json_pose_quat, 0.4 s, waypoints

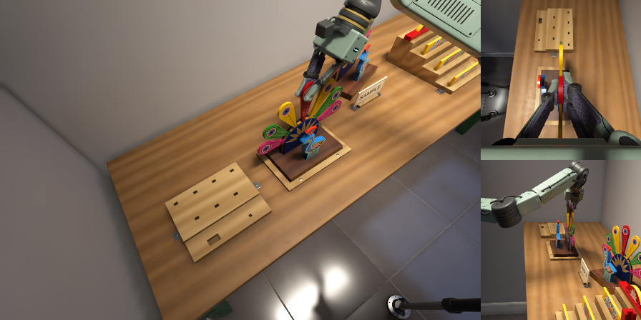R 751 -105 221, 14 55 -82, 97 -24 0, 5. Base. Camera 541 300 602, 44 -35 -83, -72 -68 -9
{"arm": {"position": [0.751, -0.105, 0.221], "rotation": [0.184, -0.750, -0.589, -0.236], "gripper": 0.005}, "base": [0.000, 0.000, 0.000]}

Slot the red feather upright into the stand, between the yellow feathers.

{"arm": {"position": [0.751, -0.104, 0.220], "rotation": [0.187, -0.751, -0.589, -0.233], "gripper": 0.021}}
